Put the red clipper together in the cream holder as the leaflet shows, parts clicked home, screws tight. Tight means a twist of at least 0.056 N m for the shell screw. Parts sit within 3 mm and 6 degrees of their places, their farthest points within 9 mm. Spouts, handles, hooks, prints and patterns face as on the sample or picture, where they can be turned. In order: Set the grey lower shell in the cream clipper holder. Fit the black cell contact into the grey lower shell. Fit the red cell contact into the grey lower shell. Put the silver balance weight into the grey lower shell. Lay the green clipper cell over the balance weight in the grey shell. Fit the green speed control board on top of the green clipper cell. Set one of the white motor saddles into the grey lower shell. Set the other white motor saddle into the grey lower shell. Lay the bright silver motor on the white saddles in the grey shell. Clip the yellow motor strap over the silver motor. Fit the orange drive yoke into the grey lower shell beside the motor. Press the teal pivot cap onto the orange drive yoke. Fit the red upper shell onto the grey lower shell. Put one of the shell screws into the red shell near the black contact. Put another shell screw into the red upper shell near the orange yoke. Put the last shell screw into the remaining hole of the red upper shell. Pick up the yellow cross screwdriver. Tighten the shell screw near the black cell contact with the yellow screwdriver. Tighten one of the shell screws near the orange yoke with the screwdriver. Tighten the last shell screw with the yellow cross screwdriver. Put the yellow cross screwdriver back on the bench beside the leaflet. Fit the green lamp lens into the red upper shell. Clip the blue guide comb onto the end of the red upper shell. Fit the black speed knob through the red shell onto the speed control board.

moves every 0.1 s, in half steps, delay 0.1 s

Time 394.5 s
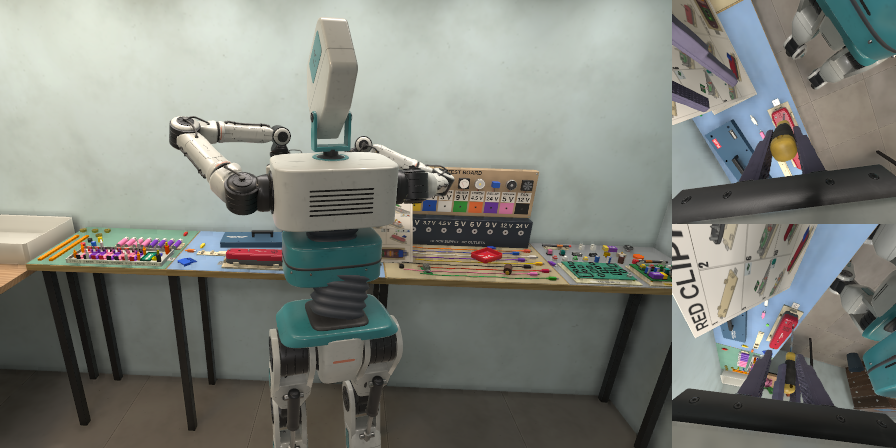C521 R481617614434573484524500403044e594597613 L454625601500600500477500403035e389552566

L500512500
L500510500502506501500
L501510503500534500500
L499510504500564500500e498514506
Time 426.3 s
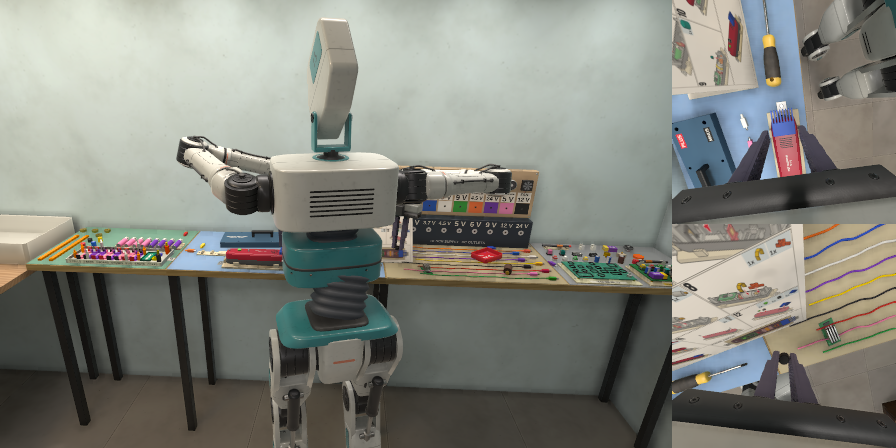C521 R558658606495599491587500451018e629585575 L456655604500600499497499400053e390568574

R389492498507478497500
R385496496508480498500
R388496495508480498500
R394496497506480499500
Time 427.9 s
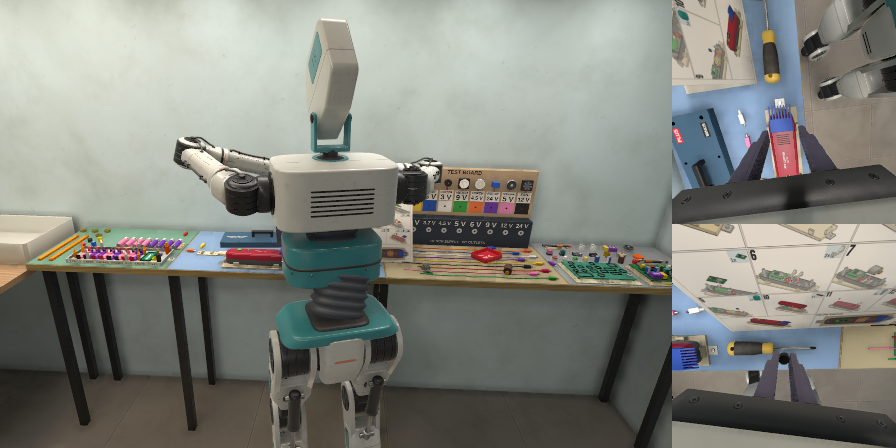C521 R512656605500600500598500481018e586590619 L454655603500600499500499400053e389568571

L498500499 B500500555
L498500499 B500500563
B500500569
B500500573
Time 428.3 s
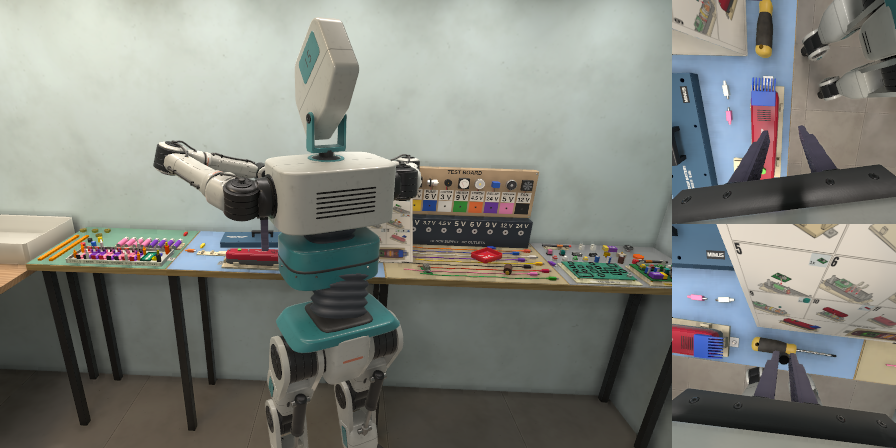C521 R495656605500600500600500500018e568590631 L438655592500600499519499402053e382568552

B500500573
B500500571
B500500566
B500500560
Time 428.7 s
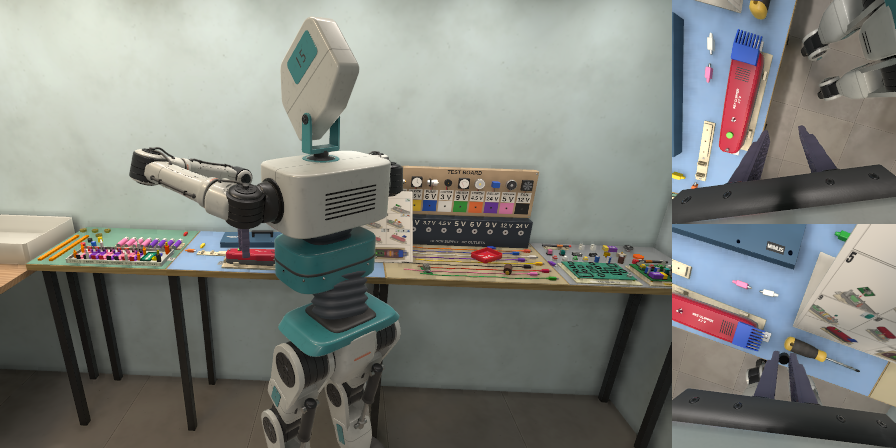C521 R476656601500600500598500522018e541590643 L424655576500600500540500408053e377568524

B500500550
B500500539
B500500527
L502500501 B500500514
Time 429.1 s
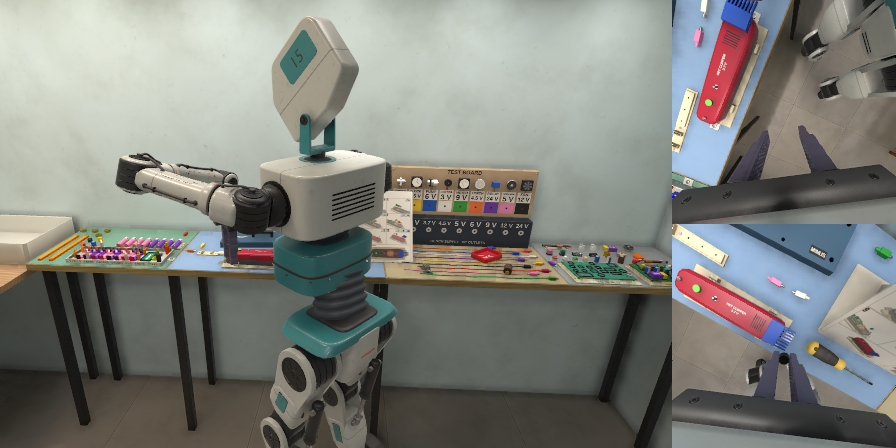C521 R465656597500600500593500536018e521590648 L416655564500600500553500415053e378568504

R502500501
hold
hold
hold
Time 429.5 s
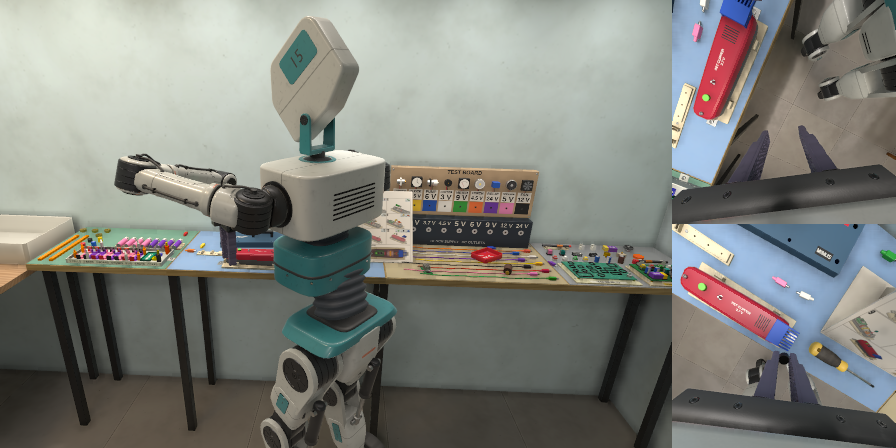C521 R464656596500600500593500537018e518590648 L416655563500600499554499416053e379568501

R497500501
R485500504498504499500
R467502507497510501500
R437504511494518501500
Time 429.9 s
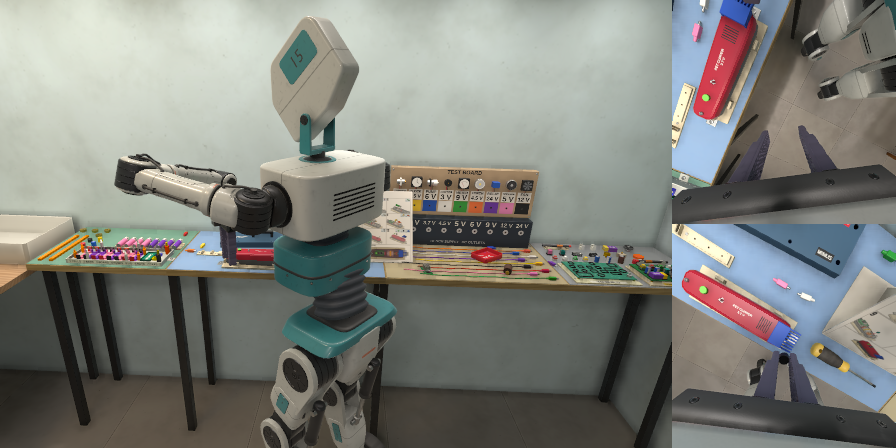C521 R461656597500600500594500535018e517590648 L416655563500600499554499416053e379568501

R411504518493526500500
R393506523491530499500
R386506523491532499500
R391506523492530502500
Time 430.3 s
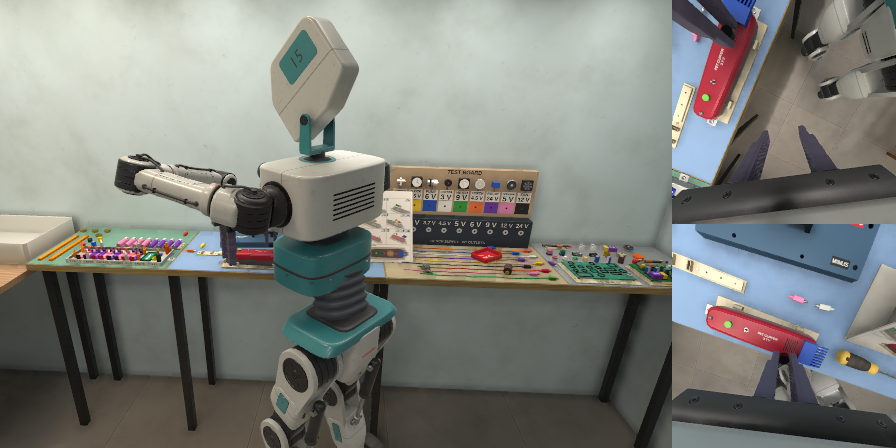C521 R441657601502600493599500515018e507591645 L416655563500600499554499416053e379568501

R402506521493526503500
R433510513496518502500
R467514507499510502500
R488510504
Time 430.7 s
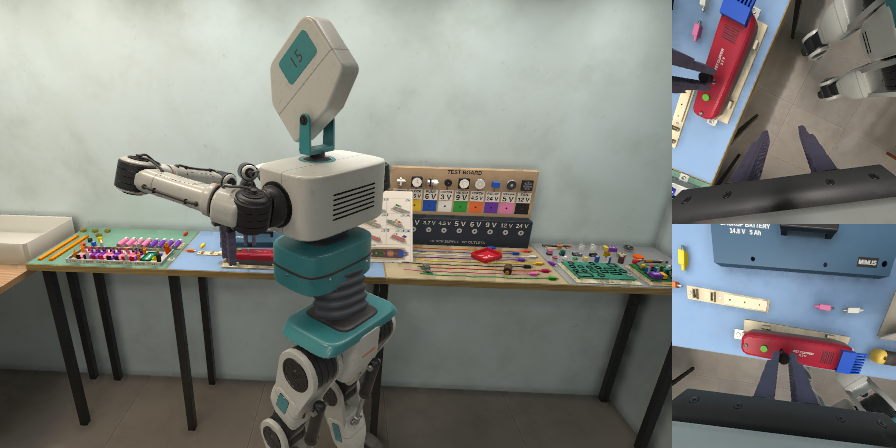C521 R424659604500599488600499499018e494593639 L416655563500600499554499416053e379568501

hold
hold
R500500500
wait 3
R499508502500502500500
R499516502
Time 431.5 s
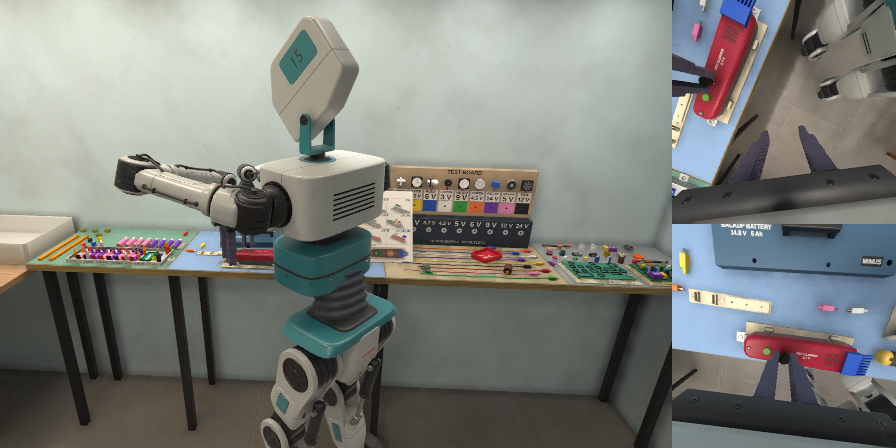C521 R423660605499599488600500498018e494594639 L416655563500600499554499416053e379568501

R500520500
R500520500499500502500
R500518500
R500518500
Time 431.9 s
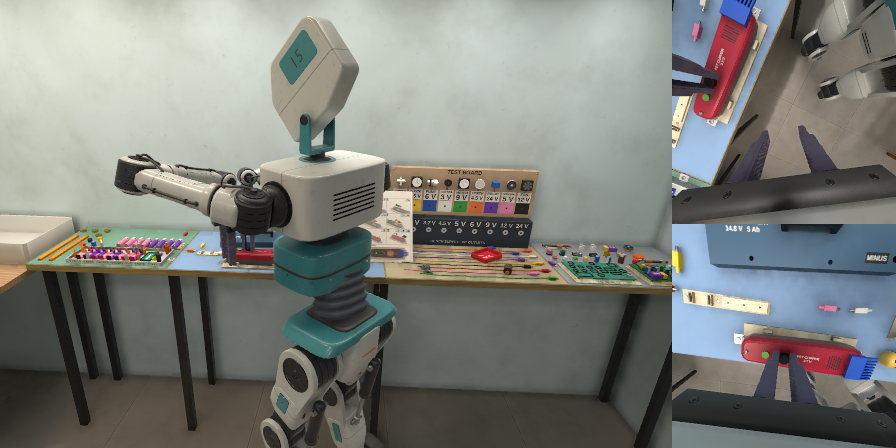C521 R423663605500599488600500497018e494596638 L416655563500600499554499416053e379568501

hold
hold
R500512500
R500506500
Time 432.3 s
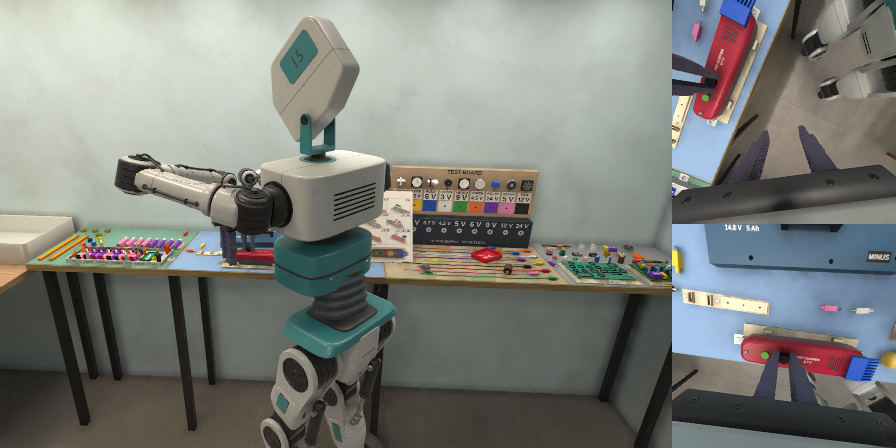C521 R423664605499599488600501497018e494596638 L416655563500600499554500416053e379568501

R499502502
R499500502
hold
R499498502
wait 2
R499498502500500500510
R499498502500500500506
hold
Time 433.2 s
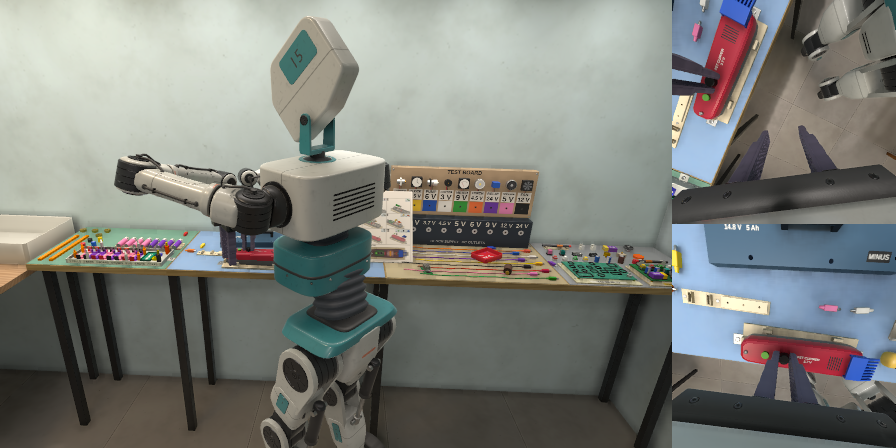C521 R423664605499599487600500497018e494596639 L416655563500600499554499416053e379568501

hold
hold
hold
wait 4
R501492498
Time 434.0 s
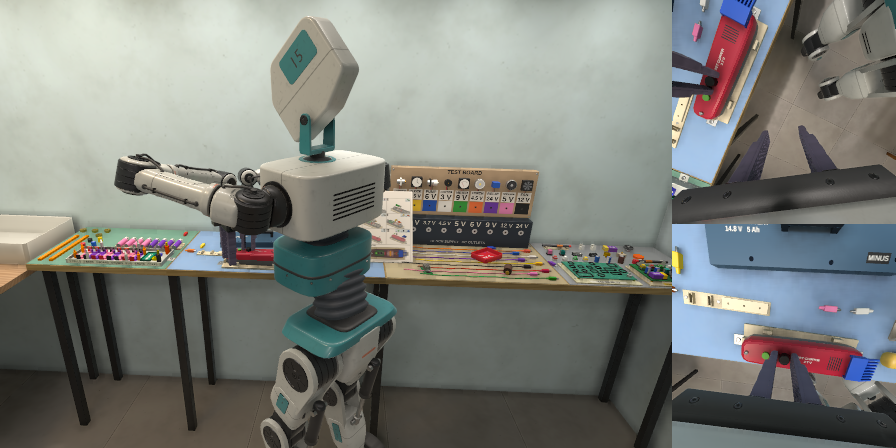C521 R423663605499599487600501497024e494596639 L416655563500600499554499416053e379568501

R501480498
R500458500500500500540
R500434500500500500540
R501420498500500500540
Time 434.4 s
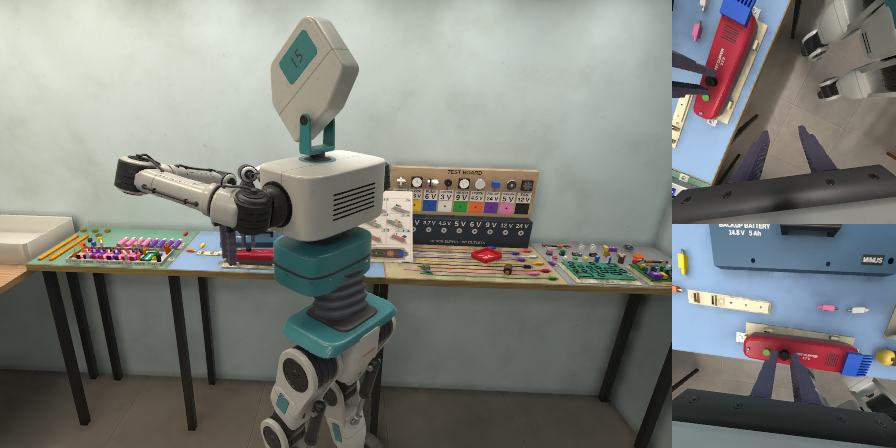C521 R423659605499599487600501497024e494593639 L416655563500600499554499416053e379568501

R500414500500500500540
R500426500501500498540
R500448500499500497525
R500472500
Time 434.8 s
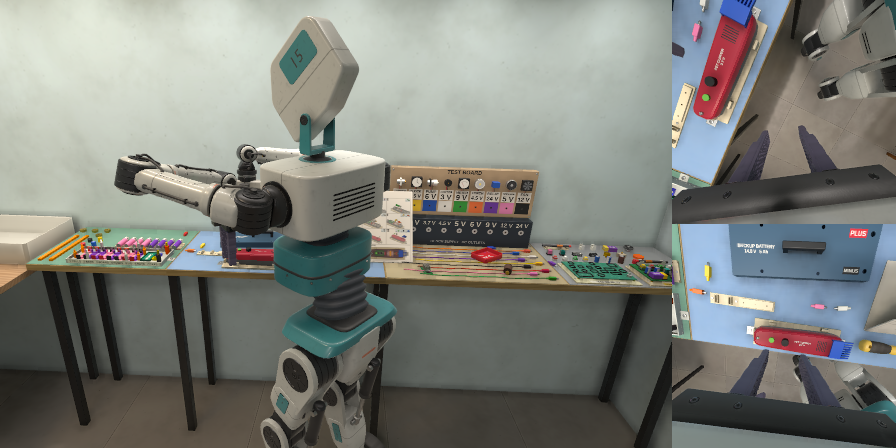C521 R423641605499599488600501497064e493585639 L416655563500600499554499416053e379568501

R500490500500500500500
hold
hold
hold
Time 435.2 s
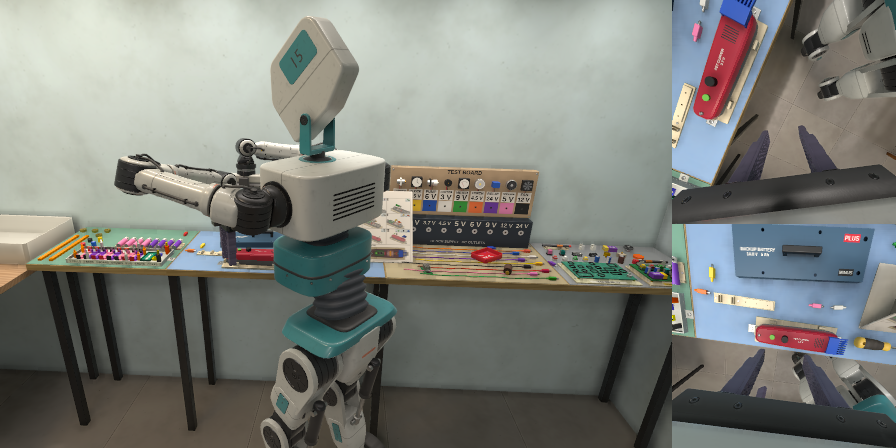C521 R423637605499599488600500497070e493583639 L416655563500600499554499416053e379568501

hold
hold
hold
hold
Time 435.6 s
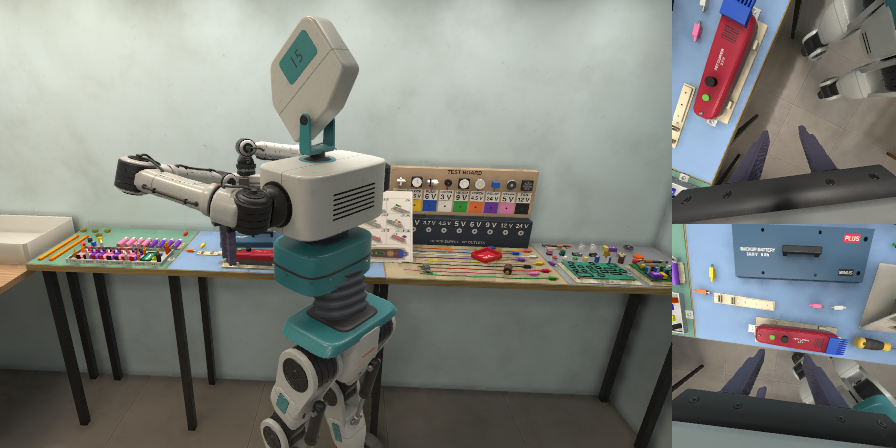C521 R423637605499599488600500497070e493583639 L416655563500600499554499416053e379568501

hold
hold
hold
hold
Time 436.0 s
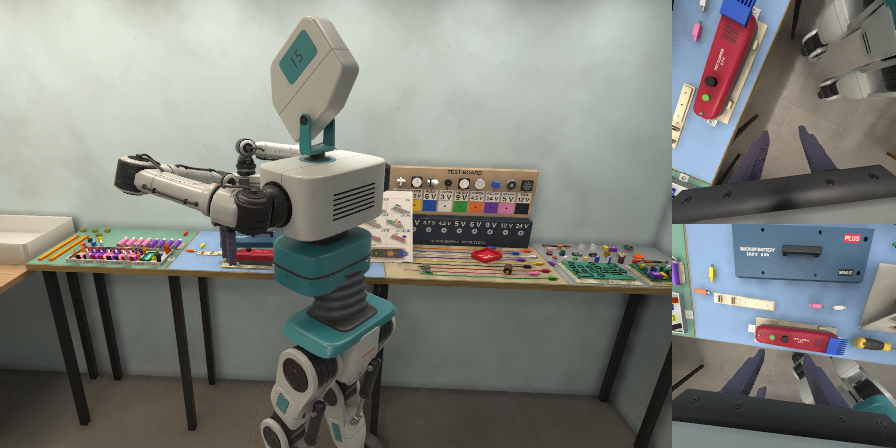C521 R423637605499599488600500497070e493583639 L416655563500600499554499416053e379568501

done
